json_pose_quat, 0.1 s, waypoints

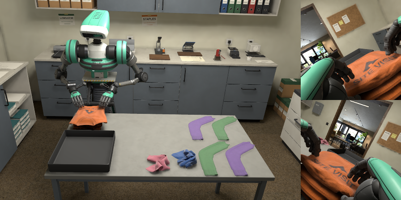R 382 -83 95, 44 40 -80, 81 22 55, 40, tips 15 20 124, 21 75 125, 4 74 125, -12 75 122, -28 77 109. L 382 64 94, 50 -31 -81, -82 14 -56, 38, tips 15 -21 125, 21 -73 126, 4 -74 126, -13 -74 122, -28 -76 109. Base. Camera 2142 345 1012, -90 5 -44, 4 100 3
{"right": {"position": [0.382, -0.083, 0.095], "rotation": [0.070, 0.546, 0.777, 0.305], "gripper": 0.040, "thumb": [0.015, 0.020, 0.124], "index": [0.021, 0.075, 0.125], "middle": [0.004, 0.074, 0.125], "ring": [-0.012, 0.075, 0.122], "little": [-0.028, 0.077, 0.109]}, "left": {"position": [0.382, 0.064, 0.094], "rotation": [0.108, -0.589, 0.746, -0.290], "gripper": 0.038, "thumb": [0.015, -0.021, 0.125], "index": [0.021, -0.073, 0.126], "middle": [0.004, -0.074, 0.126], "ring": [-0.013, -0.074, 0.122], "little": [-0.028, -0.076, 0.109]}, "base": [0.000, 0.000, 0.000]}

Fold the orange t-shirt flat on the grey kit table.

{"right": {"position": [0.383, -0.098, 0.107], "rotation": [0.068, 0.547, 0.779, 0.300], "gripper": 0.047, "thumb": [0.015, 0.015, 0.124], "index": [0.021, 0.079, 0.125], "middle": [0.004, 0.078, 0.125], "ring": [-0.012, 0.079, 0.122], "little": [-0.028, 0.081, 0.109]}, "left": {"position": [0.382, 0.079, 0.106], "rotation": [0.091, -0.590, 0.753, -0.277], "gripper": 0.046, "thumb": [0.015, -0.015, 0.125], "index": [0.021, -0.078, 0.126], "middle": [0.004, -0.079, 0.126], "ring": [-0.013, -0.080, 0.122], "little": [-0.028, -0.081, 0.109]}}
